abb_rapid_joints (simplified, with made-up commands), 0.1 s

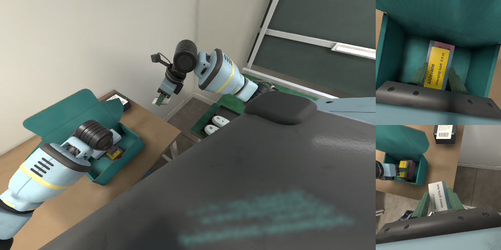R joints 69 43 -40 112 68 -86 11, 520 -190 229, 36 38 -86, 65 -76 -6, 43. L joints 76 20 -74 93 39 -93 85, 529 90 68, 34 12 -93, 33 -94 0, 50. Torso joints 474. Base. Camera 127 -43 586, 48 -35 -80, -59 -81 0
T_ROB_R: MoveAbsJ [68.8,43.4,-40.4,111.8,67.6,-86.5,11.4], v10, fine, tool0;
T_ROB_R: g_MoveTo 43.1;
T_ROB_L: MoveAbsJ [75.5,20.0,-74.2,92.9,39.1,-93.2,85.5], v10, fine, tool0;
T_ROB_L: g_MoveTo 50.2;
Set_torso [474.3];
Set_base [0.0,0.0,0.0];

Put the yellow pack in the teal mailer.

T_ROB_R: g_MoveTo 35.3;
T_ROB_L: MoveAbsJ [75.0,19.8,-74.4,91.0,38.4,-91.5,84.6], v80, fine, tool0;
T_ROB_L: g_MoveTo 43.5;
